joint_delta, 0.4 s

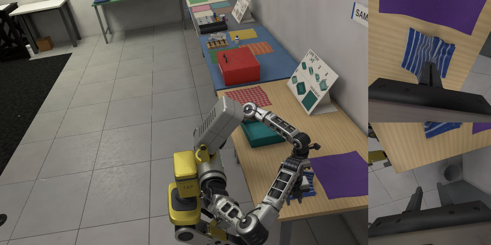R joints 148 61 -121 113 -62 96 -41, 366 -278 963, 9 0 -100, 100 -3 9, 36. L joints 121 -7 -116 62 -52 80 60, 480 -70 891, 7 1 -100, 0 -100 -1, 3. Torso joints 228. Base. Camera 12 -1025 2006, -4 80 -59, 99 -7 -15

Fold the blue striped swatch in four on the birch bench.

L506499505492504511496503 B500500500
